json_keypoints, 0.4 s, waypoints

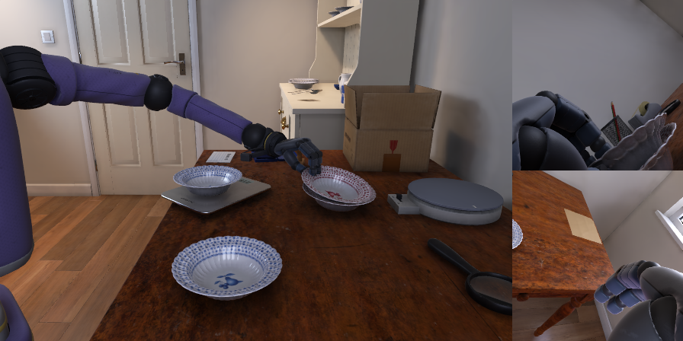R 407 73 291, 0 0 -100, 100 0 0, 83, tips 17 -11 104, 26 92 107, 7 92 107. L 510 713 65, 73 4 -69, -68 -4 -73, 0, tips 17 -33 104, 26 -47 104, 7 -47 104. Camera 1003 59 331, -69 66 -31, 69 72 0
{"right": {"points": [407.4, 73.6, 410.9, 355.8, 73.3, 291.0, 458.4, 73.4, 290.8], "thumb": [16.7, -10.8, 104.2], "index": [26.3, 91.7, 106.6], "middle": [7.2, 91.7, 106.6]}, "left": {"points": [423.2, 707.3, 147.7, 503.6, 712.2, 58.2, 517.2, 713.0, 72.7], "thumb": [16.6, -33.4, 104.0], "index": [26.3, -46.8, 104.2], "middle": [7.2, -46.8, 104.2]}}

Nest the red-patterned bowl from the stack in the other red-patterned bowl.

{"right": {"points": [407.4, 73.5, 410.2, 355.9, 73.4, 290.3, 458.5, 73.4, 290.1]}, "left": {"points": [425.2, 709.1, 139.5, 501.5, 713.7, 46.4, 515.9, 714.6, 60.5], "thumb": [19.7, -59.4, 90.4], "index": [26.3, -29.5, 93.0], "middle": [7.2, -38.6, 100.0]}}
